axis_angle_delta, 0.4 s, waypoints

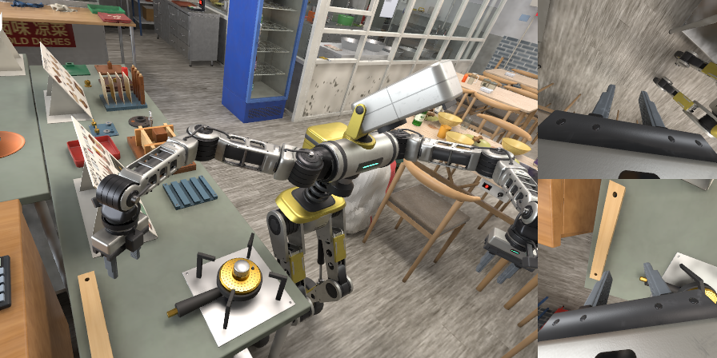R 46 -721 983, 0 -5 -100, -53 84 -4, 56. L 515 101 1019, 1 0 -100, -94 -34 -1, 42. Base. Camera 563 -776 1603, -63 53 -58, 54 82 16

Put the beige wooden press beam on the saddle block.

right position: 4.8 -6.5 -6.9; rotation: -0.14 -0.09 -0.99 28.7
left position: 0.0 0.0 0.0
base: 0.0 0.0 0.0
